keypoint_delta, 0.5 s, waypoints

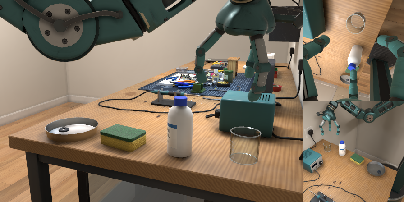R 159 99 543, -3 98 22, -69 14 -71, 105, tips 0 -61 152, 53 30 153, -52 30 152. Camera 270, 0 25 97, 100 0 0

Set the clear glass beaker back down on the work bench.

done
